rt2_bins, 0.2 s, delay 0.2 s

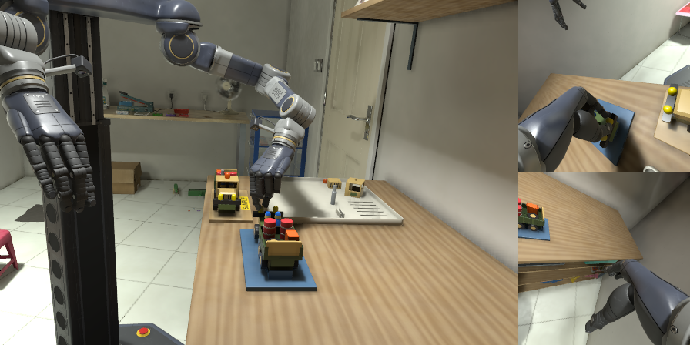R 400 -287 203, 0 0 -100, 100 0 0, 96, tips 15 -12 123, 21 106 124, 4 106 125, -13 107 122, -28 104 102. L 447 140 84, 2 -1 -100, -6 100 -2, 4, tips 15 -33 125, 16 -59 125, 6 -45 63, -10 -43 56, -22 -42 51. Base. Camera 928 -538 387, -57 78 -27, 80 60 6

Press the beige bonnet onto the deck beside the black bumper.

0 128 128 128 128 128 128 0 128 128 128 128 128 128 128 128 128 128 128 128 128 128 128 136 157 144 128 128 165 169 129 134 128 128 122 128 128 129 131 128 128 131 128 128 129 128 128 128
